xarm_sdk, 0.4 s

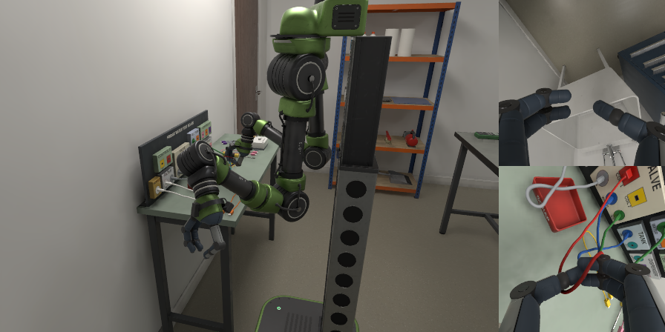R 446 -281 980, 67 -13 -73, 60 -49 64, 0, tips 0 -3 128, 12 3 130, -12 3 130. L 253 521 1052, 9 28 -96, -85 52 7, 27, tips 0 22 129, 12 -21 131, -12 -21 130. Base. Camera -27 1114 1544, 24 -90 -37, -97 -25 0
right.set_servo_cartesian([445.5, -281.2, 979.5, 138.9, -14.3, 62.9])
right.set_gripper_position(0)
right.move_thumb(0.0, -3.1, 127.9)
right.move_index(11.5, 3.3, 130.0)
right.move_middle(-11.5, 3.3, 129.8)
left.set_servo_cartesian([253.2, 520.7, 1051.9, 175.7, 16.6, -122.5])
left.set_gripper_position(179)
left.move_thumb(0.0, 22.5, 129.2)
left.move_index(11.5, -21.3, 130.6)
left.move_middle(-11.5, -21.0, 130.4)
base.move(0.0, 0.0, 0.0)

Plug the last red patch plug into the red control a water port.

right.set_servo_cartesian([440.0, -282.4, 980.1, 135.5, -4.5, 74.4])
right.move_thumb(0.0, 0.5, 125.4)
right.move_index(11.5, -0.1, 128.2)
right.move_middle(-11.5, 0.1, 128.0)
left.set_servo_cartesian([253.3, 520.7, 1051.9, 175.7, 16.7, -122.5])
left.set_gripper_position(180)
left.move_thumb(0.0, 23.2, 129.9)
left.move_index(11.5, -22.0, 131.0)
left.move_middle(-11.5, -21.5, 130.5)
